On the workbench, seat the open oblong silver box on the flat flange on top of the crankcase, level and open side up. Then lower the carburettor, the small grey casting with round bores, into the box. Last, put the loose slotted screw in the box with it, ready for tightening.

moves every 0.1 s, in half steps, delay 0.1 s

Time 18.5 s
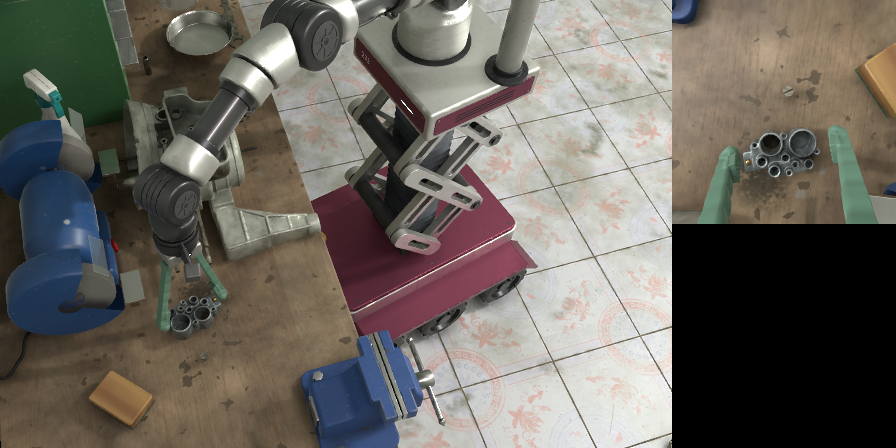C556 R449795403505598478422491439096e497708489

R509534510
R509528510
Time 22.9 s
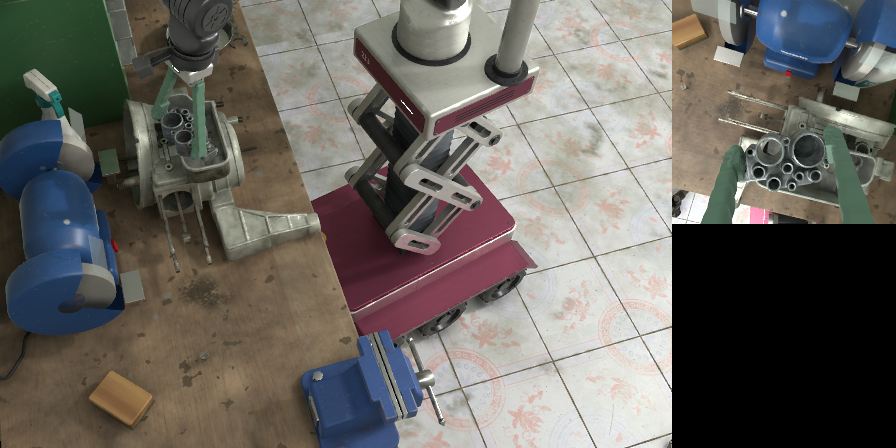C556 R444740457478597493432489572086e525650519

R498512581500538500500
R498518568503530500500
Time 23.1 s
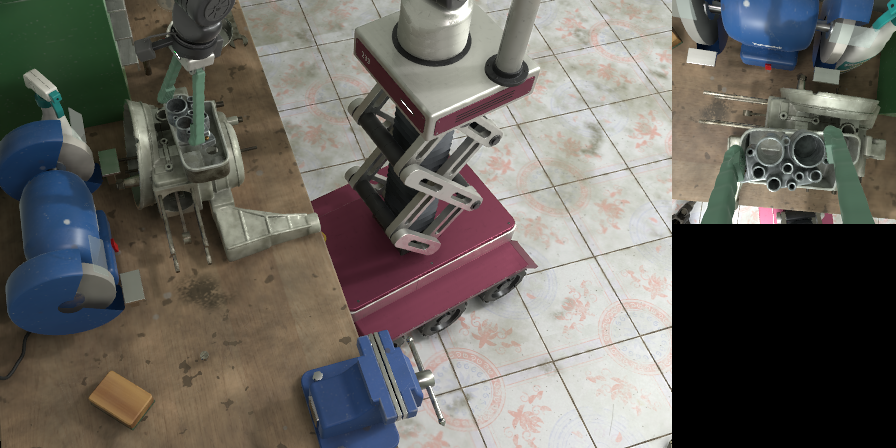C556 R443741467477597496443490582086e527647522

R499522554503520500500
R500520534500510500500
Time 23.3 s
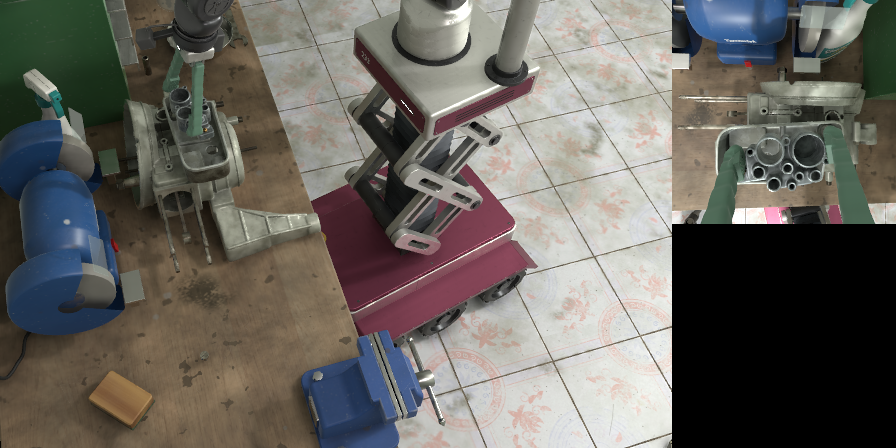C556 R443744473477597499451489587086e528646523

R502516520500504500500
R504506508
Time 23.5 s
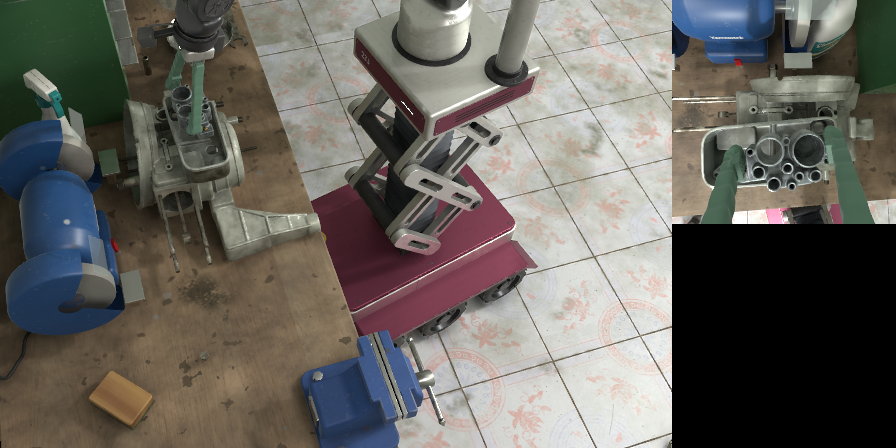C556 R442747476477597500454489588086e527646524

hold
hold
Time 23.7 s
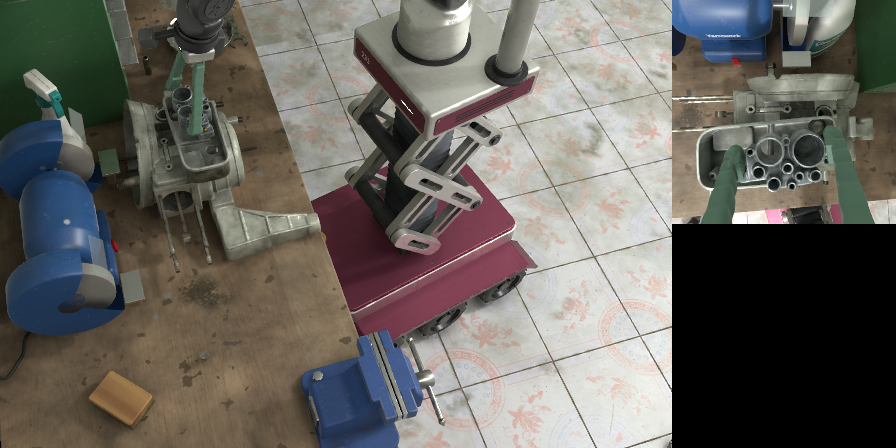C556 R442748477477597500454489588086e527646524

hold
hold
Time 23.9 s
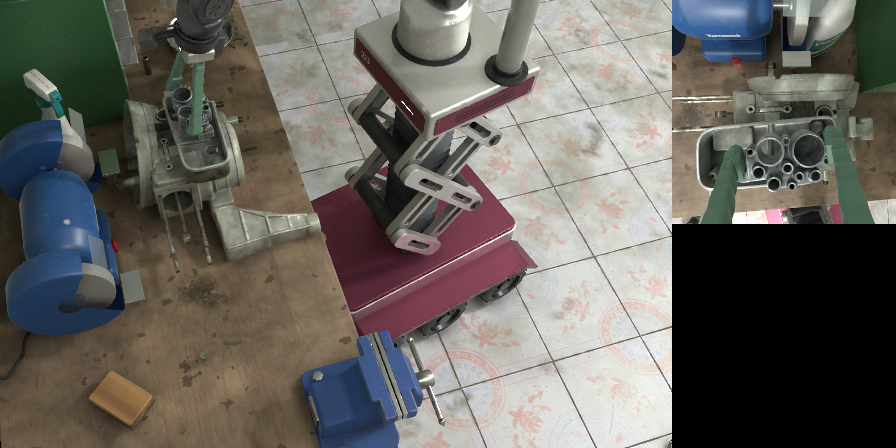C556 R442748477477597500454489588086e527646524

R504500501
R505504504
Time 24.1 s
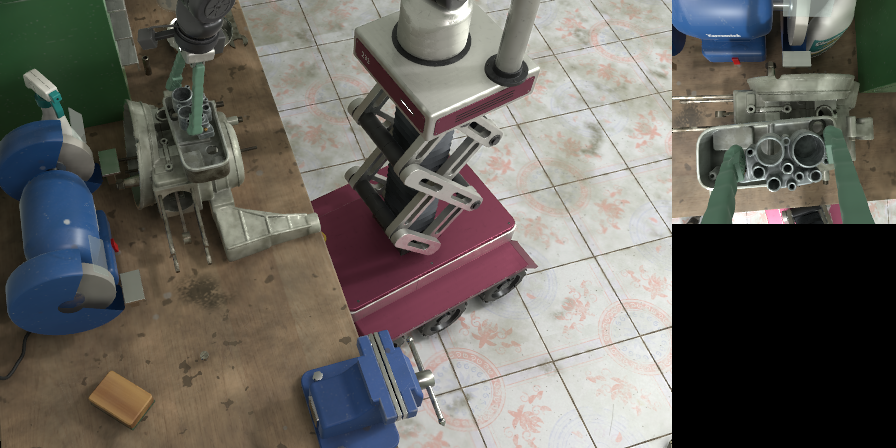C556 R442748477477597500454489588086e527646524

R503506505
R502506504
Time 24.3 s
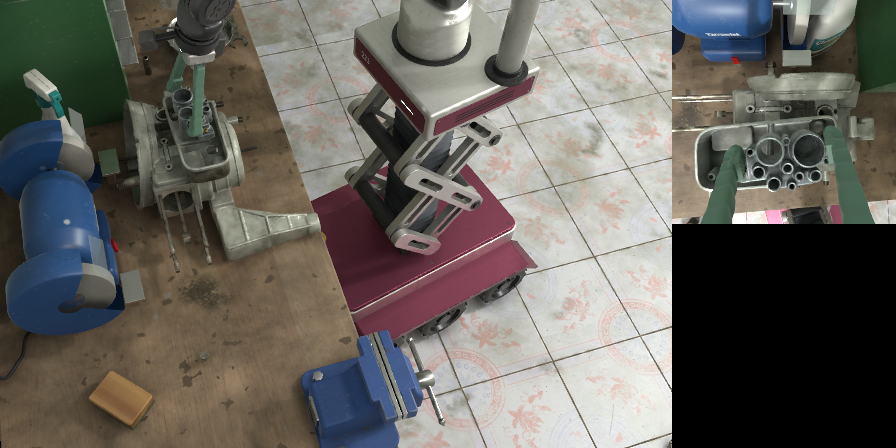C556 R442749477477597500454489588086e527646524

R503506503
R503506503
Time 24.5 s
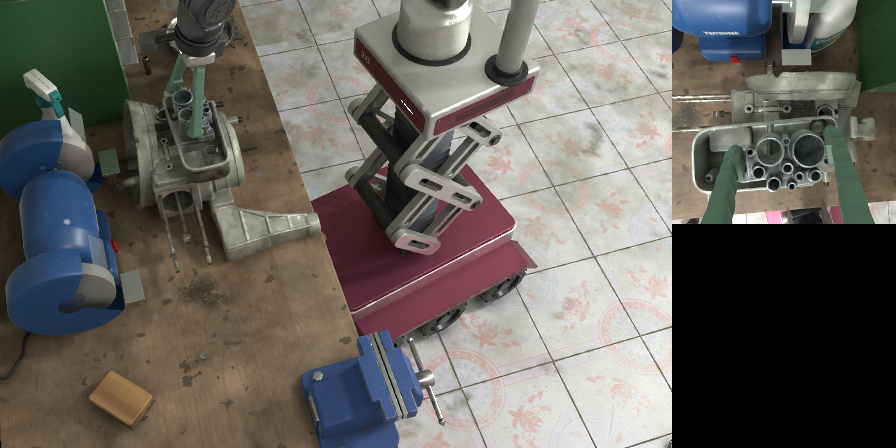C556 R442750477477597500454489588086e527647524

R505506504
R505506504
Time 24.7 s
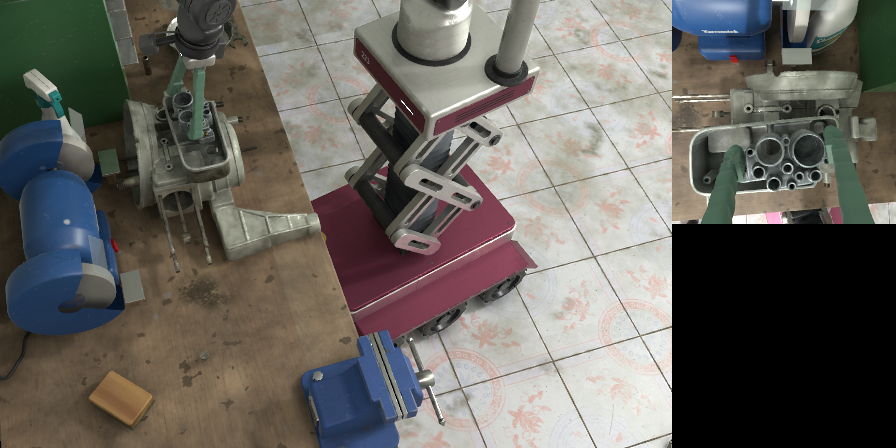C556 R442751477477597500454489588086e526647523

R503506503
R503506503
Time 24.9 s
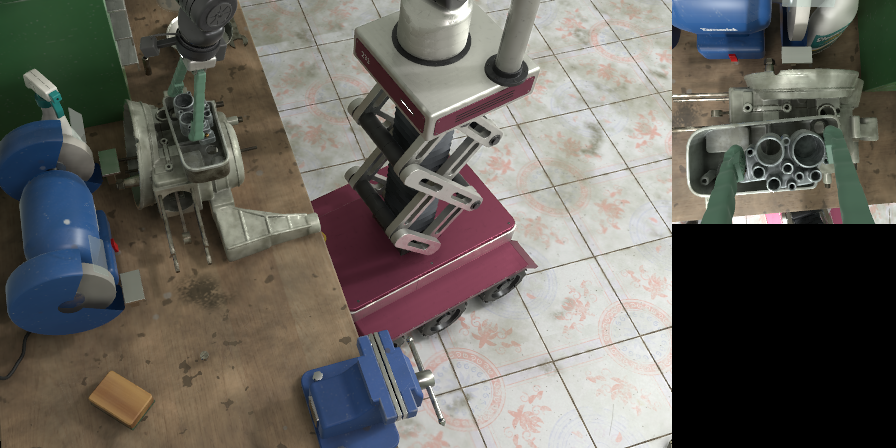C556 R442753477477597500454489588086e526647523

R503506503
R503506505
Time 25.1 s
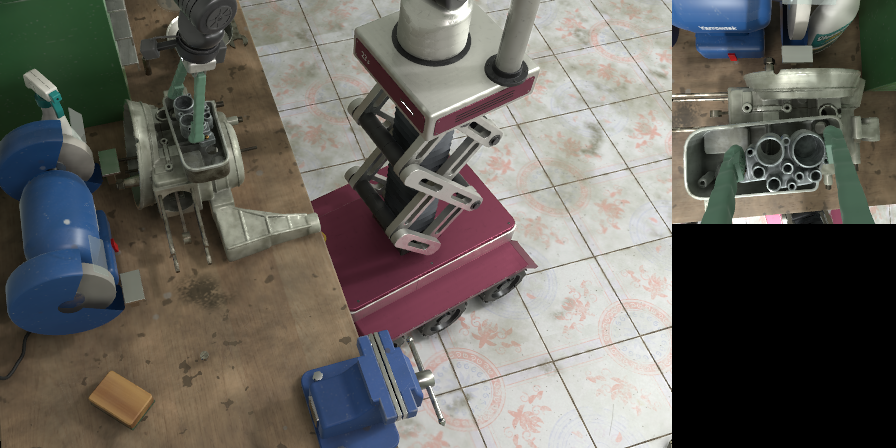C556 R442754477477597500454489588086e526647523

R503506505e470528470
R503506503
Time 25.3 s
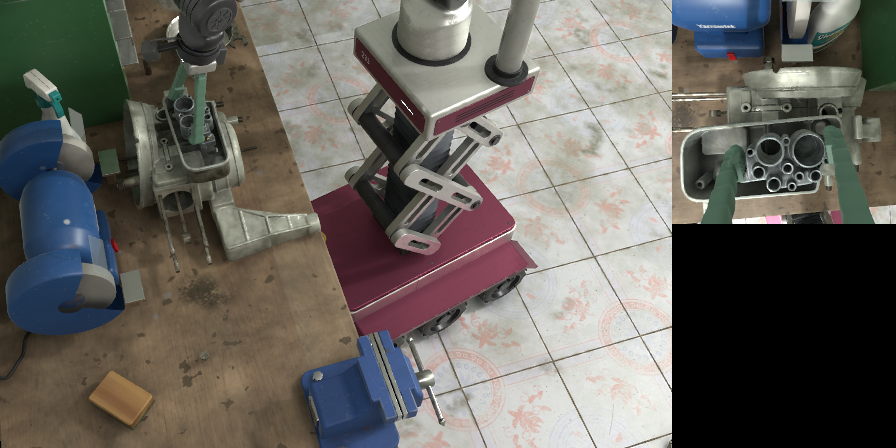C556 R442755478477597500454489588086e525648522

R504506501
R503508503
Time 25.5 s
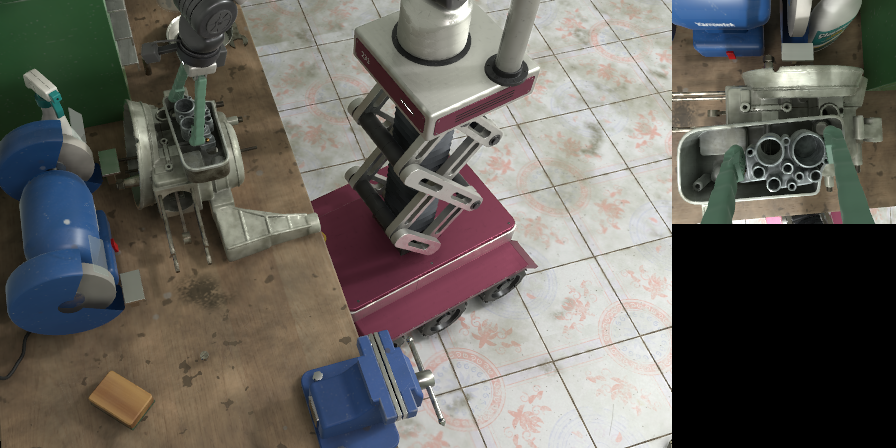C556 R442756478477597500454489588086e525648521

R503506503
R503506503
